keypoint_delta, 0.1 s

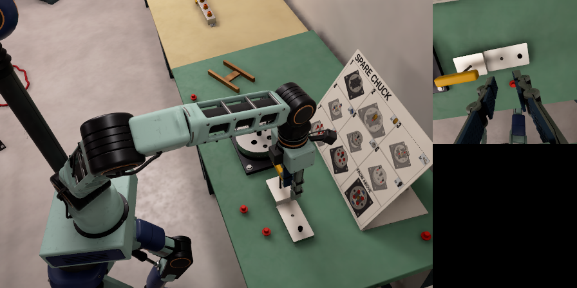R 85 841 587, 0 100 1, 36 1 -93, 30. Base. Camera 1015, -9 75 66, 99 12 0

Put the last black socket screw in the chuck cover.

R514530478502500498499499497 B500500500
